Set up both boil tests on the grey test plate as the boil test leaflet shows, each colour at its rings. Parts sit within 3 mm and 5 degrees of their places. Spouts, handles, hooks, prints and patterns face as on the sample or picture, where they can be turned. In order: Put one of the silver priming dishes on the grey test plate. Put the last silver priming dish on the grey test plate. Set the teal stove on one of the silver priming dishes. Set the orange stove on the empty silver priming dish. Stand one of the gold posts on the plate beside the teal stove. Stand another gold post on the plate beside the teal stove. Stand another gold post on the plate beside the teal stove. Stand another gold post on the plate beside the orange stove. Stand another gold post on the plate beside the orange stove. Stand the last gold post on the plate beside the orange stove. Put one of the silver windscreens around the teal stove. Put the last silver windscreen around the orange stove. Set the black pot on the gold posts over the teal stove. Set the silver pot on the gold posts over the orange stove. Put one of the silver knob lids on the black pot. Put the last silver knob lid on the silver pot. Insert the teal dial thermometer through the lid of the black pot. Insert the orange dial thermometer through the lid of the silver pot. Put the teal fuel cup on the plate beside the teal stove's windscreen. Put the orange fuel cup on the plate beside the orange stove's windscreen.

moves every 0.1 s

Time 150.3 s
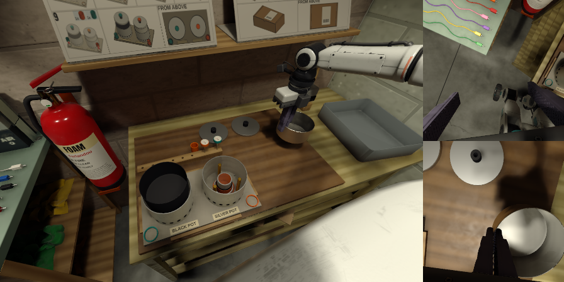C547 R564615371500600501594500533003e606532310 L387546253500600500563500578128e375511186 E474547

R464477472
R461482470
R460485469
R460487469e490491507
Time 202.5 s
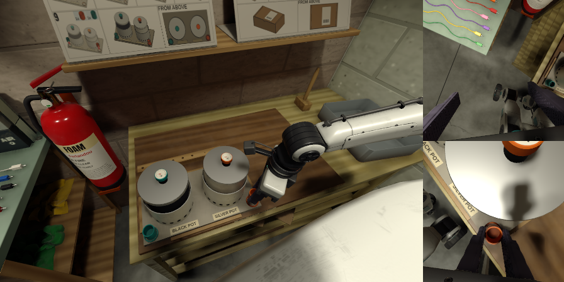C547 R532629311485599508543500590030e613538303 L387546253500600500563500578128e375511186 E474547

hold
hold
R500504501
R501508501
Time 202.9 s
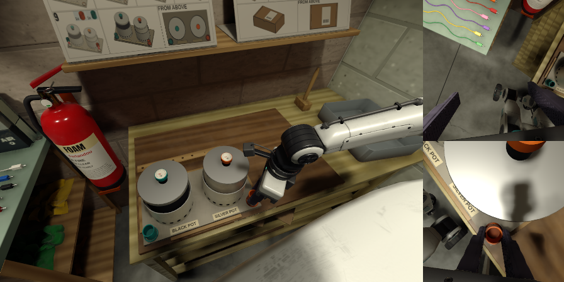C547 R531631311484598508543500590030e613538304 L387546253500600500563500578128e375511186 E474547

R501509500
R500508500
hold
hold
hold
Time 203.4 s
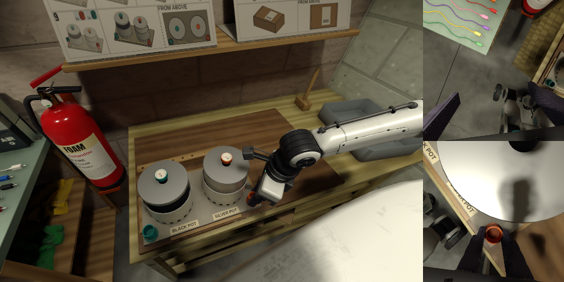C547 R532633311484598508544500590030e612539304 L387546253500600500563500578128e375511186 E474547

R500501500500499500515
hold
hold
hold
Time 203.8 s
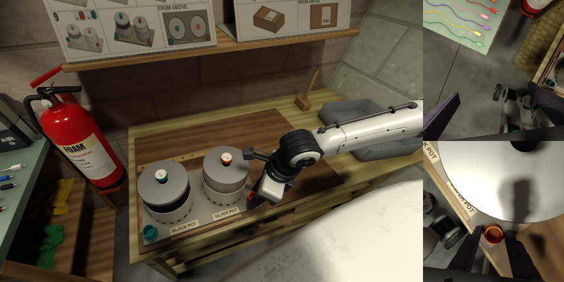C547 R532633311484598507543500590045e612539304 L387546253500600500563500578128e375511186 E474547

hold
hold
R500493500
R500481500
R503473502500500500505
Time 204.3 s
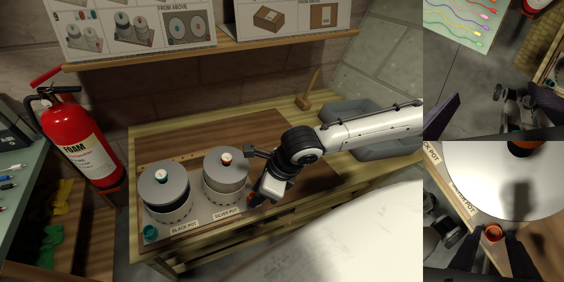C547 R532629311484598507543500590045e613538303 L387546253500600500563500578128e375511186 E474547

R508470505
R513468510500500500522
R520465515
R524464518500500500522
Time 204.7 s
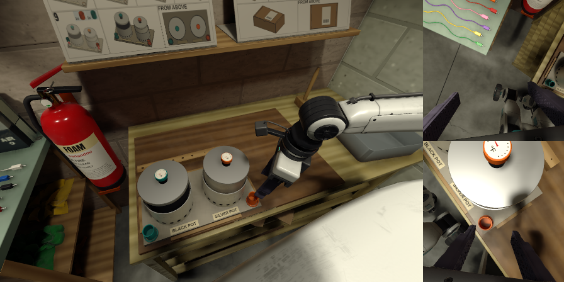C547 R538615315484598508543500590067e621537293 L387546253500600500563500578128e375511186 E474547

R527465520
R527468521
R527472521
R524480518
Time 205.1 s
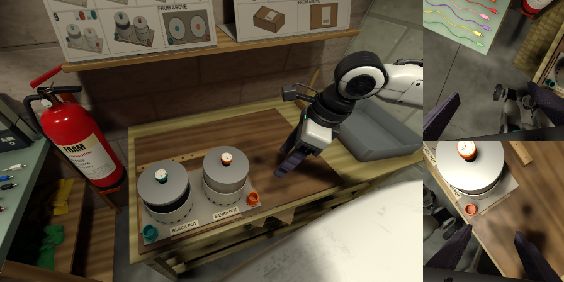C547 R549600324484598507543500590079e626539283 L387546253500600500563500578128e375511186 E474547

R519491514
R512499509
R505501504
hold
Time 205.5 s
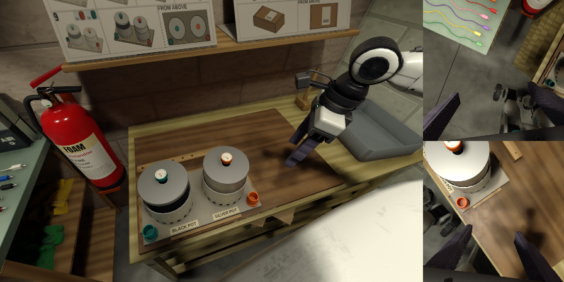C547 R555598328484598507543500590079e627540280 L387546253500600500563500578128e375511186 E474547

hold
hold
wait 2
R499501499
hold
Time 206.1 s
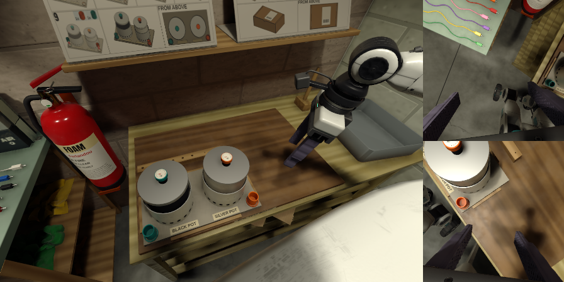C547 R555598328484598508543500590079e627540280 L387546253500600500563500578128e375511186 E474547

R500500500
hold
hold
hold
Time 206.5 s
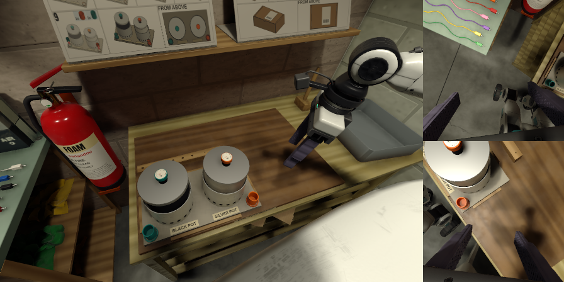C547 R555598328484598508543500590079e627539281 L387546253500600500563500578128e375511186 E474547

hold
hold
hold
hold
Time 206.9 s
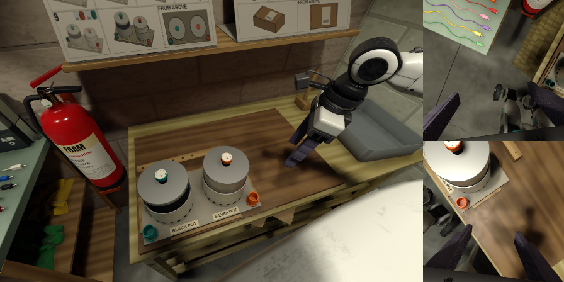C547 R555598328484598508543500590079e627539280 L387546253500600500563500578128e375511186 E474547

done
